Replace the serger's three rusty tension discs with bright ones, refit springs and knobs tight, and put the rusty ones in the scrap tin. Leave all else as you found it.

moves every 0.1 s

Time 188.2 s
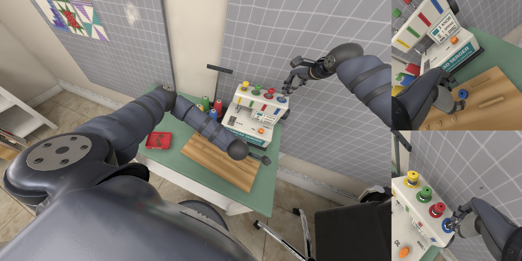C554 R604588368500600499514501599002t514537624i524554625m506556625r490543556l478542551e609545265 L552643321500600500454500411026t515482624i515425625m506457574r490460566l478461560e474573341 E532554

R500506500 L500507500
R500511500 L500514501
R500512500 L500515500
R500510500 L500511500
R500506499 L500506500
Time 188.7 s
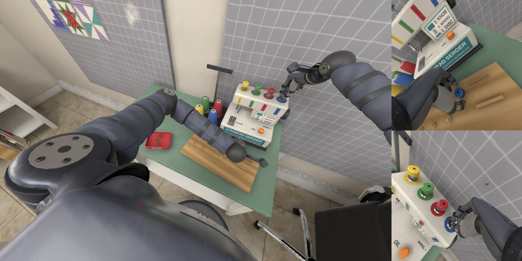C554 R604593368500600499514501599002t514537624i524554625m506555625r490543556l478542551e609548265 L552649322500600500454500411026t515482624i515425625m506457574r490460566l478461560e474576339 E532554

hold
hold
Rt501508497m500496498 Lt500496500i500504500
Rt500503499i500499499m500499499 Lt500495500
Rt500499500i500501500m500501500 Lt500495500
Rt500498500i500502500m500502500 Lt500495500i500505500
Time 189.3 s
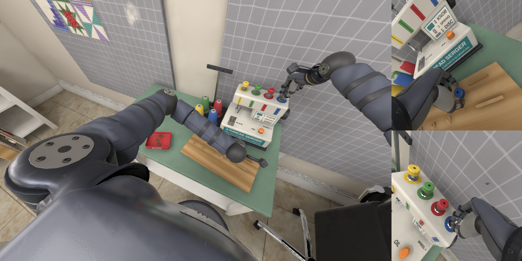C554 R604594368500600499514501599005t514536624i524556625m506557625r490543556l478542551e609548265 L552649322500600500454500411020t515477625i515428625m506457574r490460566l478461560e474577339 E532554

Rt500497500i500503500m500503500 Lt500496500
Rt500496500i500504500m500504500 Lt500496500i500505500
Rt500489500i500512500m500511500r500498504l501499504 Lt500495500i500505500
Rt501491500r500499503l500499503 Lt500495500i500505500
Rr500498507l501498506 Lt500495500i500505500
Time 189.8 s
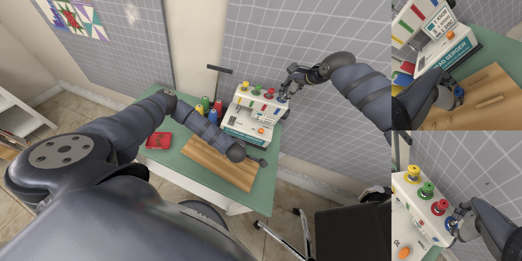C554 R604593368500600499514501599026t515526624i524567625m506567625r490542559l478541554e609548265 L552649322500600500454500411012t515471625i515432626m506457574r490460566l478461560e474577339 E532554

Rm501502500r500499504l500499503 Lt500499500i500502500
Rr500500504 Lt500495498i501507498m500500499r500500499l501500499
Rr500500502l500500502 Lt501489496i502513496m500500497r500500497l501500497
R500499500r500500502 L499500500t501486495i502515495
R500494500r500500502 L500496500t501486496i502514496m500500497r500500497
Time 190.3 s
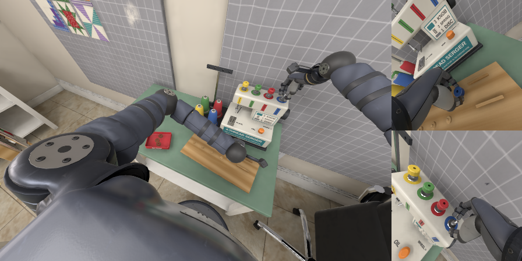C555 R604593368500600499514501599028t515525624i524568625m507568625r490541564l478539558e609548265 L552649322500600500454500411010t515470624i515435625m507456571r490460563l479461557e474577339 E532554

R500487500r500500502l501500502 L500490500m500500497r500500497l501500498
R501476499r500499501 L500480500m500500497l501499498
R504469496r500499501 L501471501m500500497r500500497l501499498e501483506
R516473484 L505462504m500500497r500500497l500500498e504477507
R529483471 L510455508e504475507
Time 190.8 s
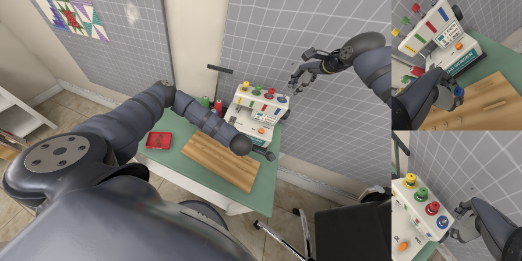C555 R609580363500600500514500599028t515525624i524568625m507568625r490540566l479539559e612543262 L554634323500600500454500411010t515470624i515435625m507456567r490460559l479460554e475570342 E532554

R539492463500500500500 L517454514m500500497r500499497l500500498e506476505
R541498462 L522456519e509473504
R539502462 L524458521
R538501462 L524458523m500499498r500499499l500499499
R539501462 L525459523
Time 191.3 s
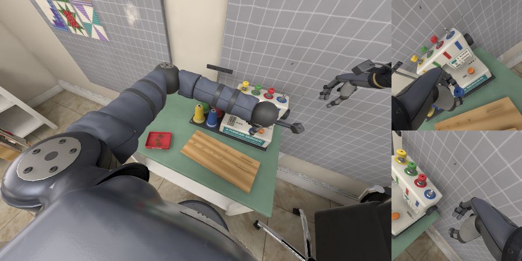C555 R630579342500600500514500599028t515525624i524568625m507568625r490540566l479539559e626544241 L566609334500600499454499411010t515470624i515435625m507456564r490459557l479459552e479556344 E532554

R539502462e515501465 L526459523e508489499
R536501465 L526459523r499499499l500499499e517478496
R531500470 L525460524e517470496
R523500478 L526461524
R516500485 L527464525
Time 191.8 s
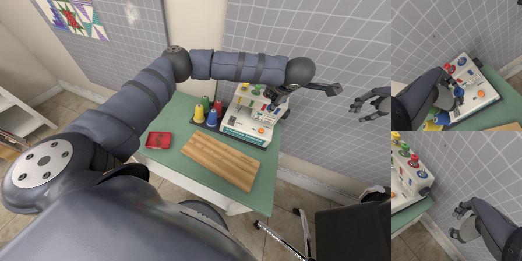C554 R647580326500600500514500599028t515525624i524568625m507568625r490540566l479539559e632545226 L581587347500600499454499411010t515470624i515435625m507455563r490458556l478458551e488544341 E532554

R508500493 L531470530
L534478532
L535488532
L534496532
L528505527
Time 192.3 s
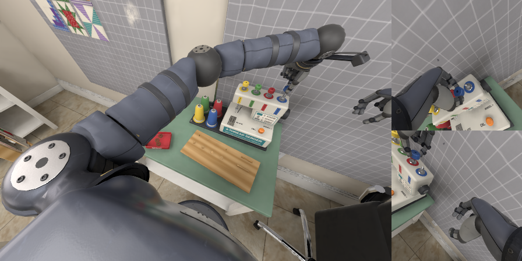C555 R648580325500600500514500599028t515525624i524568625m507568625r490540566l479539559e632545224 L599579364499600499454498411010t515470624i515435625m507455563r490458556l478458551e506539330 E532554

L521514520
L512517512
L504516505
L500511502
hold
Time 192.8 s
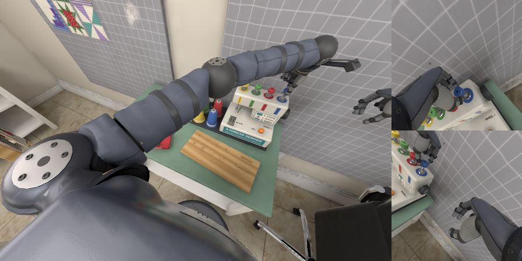C555 R648580325500600500514500599028t515525624i524568625m507568625r490540566l479539559e632545224 L604586368500600499454499411010t515470624i515435625m507455563r490458556l478458551e515543323 E532554

hold
hold
L500501499
L500502498
L500504499
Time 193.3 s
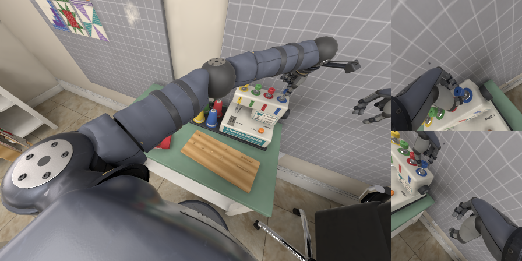C554 R648580325500600500514500599028t515525624i524568625m507568625r490540566l479539559e632545224 L604586368500600500454500411010t515470624i515435625m507455563r490458556l478458551e515543323 E532554

L500505500
L500505500
Re500501500 L500505499500503500500e497499503
L499503500500519500500
R499500500 L499500500500536500500
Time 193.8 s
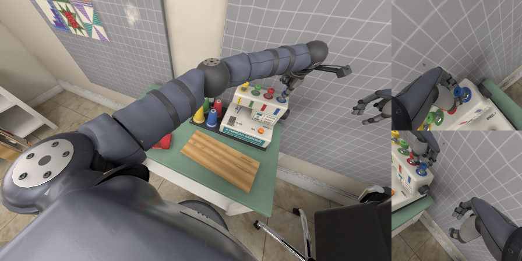C554 R648580325500600500514500599028t515525624i524568625m507568625r490540566l479539559e632546224 L604589368499600500437500422010t515470624i515435625m507455563r490458556l478458551e512545326 E532554

L499500500500542500500e482504516
L500500500500540499500
Re501500500 L500500500500528499500e498498502
L500500500
L500500500500502500500
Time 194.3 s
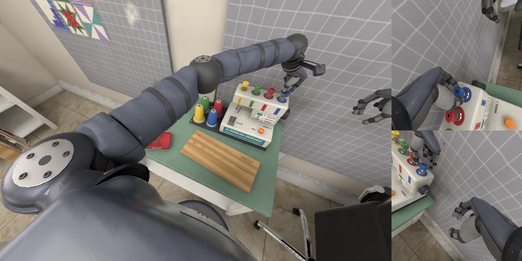C554 R648580325500600500514500599028t515525624i524568625m507568625r490540566l479539559e632546224 L604589368500600500408500461010t516470624i515435625m507455563r490458556l478458551e507545330 E532554

hold
Lt501488497i502512497r500499500
L500500500500498500500t500494499i501505499
L500500500500496500500t500501500i500499500r500501500
L498502500502497496500t500502500i500498500r500501500
L494504499505499489500t500503500i500497500
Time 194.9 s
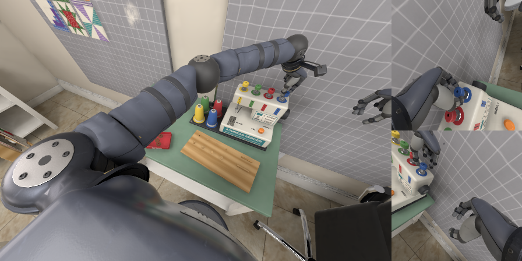C554 R648580325500600500514500599028t515525624i524568625m507568625r490540566l479539559e632546224 L603589368503600502409503458013t516472624i515433625m507455563r490458556l478458551e504545332 E532554

L490506495507498485500t500503500i500496500
L488506489507497485500t500510500i500490500m500501504r500501502l500501501
L489505484505497490500t500510500i500491500m500500506r500501506l501502505
L490503481502496496500i501495499m500500506r500501505l500501504e483500507
L489501485500496499500i501503499m500500506l501502504e487497505
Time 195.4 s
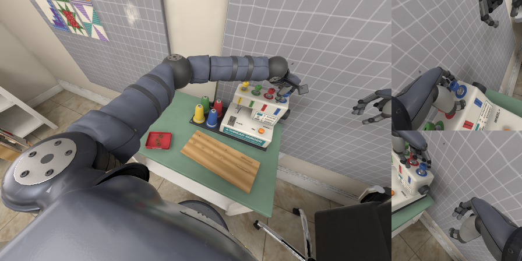C555 R648581325500600499514501599028t515525624i524568625m507568625r490540566l479539559e632546224 L599592362523597513415526454033t516482624i515412625m507456568r490459561l478460555e487549341 E532554

L484500493500496500500i501508500m500501505r500500502l501502503
L483499504500495501500i499510500m500501504r500500502l501501503
L485499515500494501500i498511500r500500502
R498500502 L490500522500494501500i496509499r500500502
L499502525499494501500i496502500r500500502l500500502
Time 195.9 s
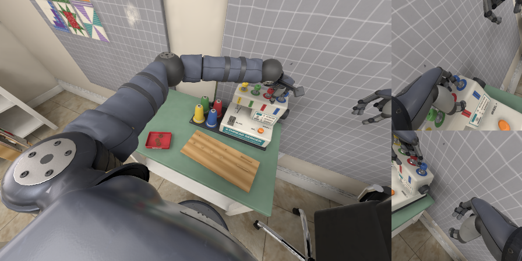C554 R648580325500600500514500599028t515525624i524568625m507568625r490540566l479539559e632546225 L593591364522596514418526449026t516484624i517428625m507457573r490460564l479461558e482549344 E532554

L511502517499494500500t499500500i497496500m500500501r500500502
R502501500 L519501505500495500500i498495501r500500502
L519499494501496501500i500497500
L515499487501496500500i501497501
L507499482500496500500
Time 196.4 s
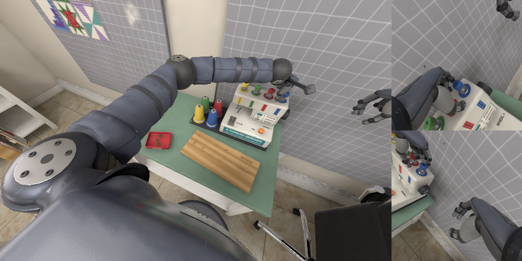C555 R648580325500600499514500599028t515525624i524568625m507568625r490540566l479539559e632546224 L600592366520597516423526441030t515484624i513419625m507457574r490460566l479461560e490549340 E532554

L499499480500496500500i502503500e503497499
L492499483500496500500i502507500e495495503
Re501499500 L485499489500496500500i502512499
L481499500500495501500i500513499
L482499512500495500500i499511499
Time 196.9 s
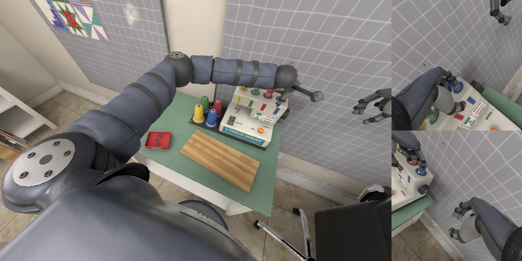C554 R648580325500600500514500599028t515525624i524568625m507568625r490540566l479539559e632545224 L596591359519597517428526436028t515484624i517424625m507457574r490460566l479461560e488547342 E532554

R498501502 L488502519500494500500
L498502519500494501500i498499500
L509502514500495501500i498495501
R502501498 L517500506500496500500i499495501
L518499498500496500500i500494501
